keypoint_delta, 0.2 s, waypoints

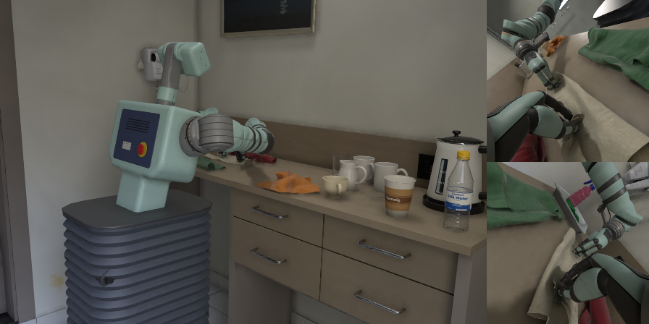R -1 405 2034, 8 97 23, -61 -13 78, 0, tips 13 36 105, 17 49 105, 3 44 106. L -93 406 2150, 0 100 0, -66 1 75, 0, tips 15 -38 104, 18 -50 105, 3 -40 106. Base. Camera 1259, 0 20 98, 100 -2 0

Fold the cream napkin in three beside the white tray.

R499501502501500500501500500t502516493i500492496m501492496 L500501501500500501500500500t499485494i500509497m501504497 B500500500
